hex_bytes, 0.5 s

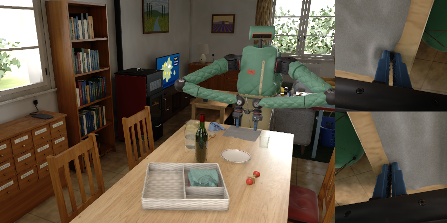R 574 797 2163, -1 100 -3, -47 -3 -88, 4. L 701 797 2094, -2 100 -3, 47 3 88, 8. Base. Camera 811, 0 30 95, 100 0 0

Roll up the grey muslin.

8038317FA8057F7800F307FF7CD804800800800EE6800800800
